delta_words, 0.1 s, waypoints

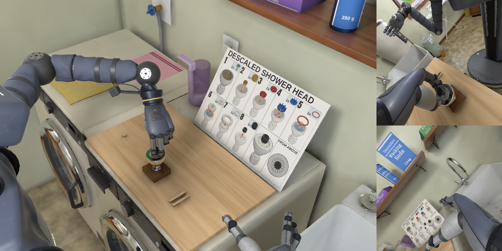R 134 615 454, -8 10 99, 100 7 7, 96, tips 15 -12 123, 21 106 124, 4 106 125, -13 107 122, -28 104 102. L -96 809 852, 0 100 0, -31 0 95, 13, tips 15 -33 124, 24 -61 125, 6 -61 125, -10 -43 56, -22 -42 51. Camera 930, 0 64 76, 100 0 0

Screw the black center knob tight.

R right 0 tipaway 0 L near 1 cw 37 close 12t501481493i499509497m500509496r500500500l500500500
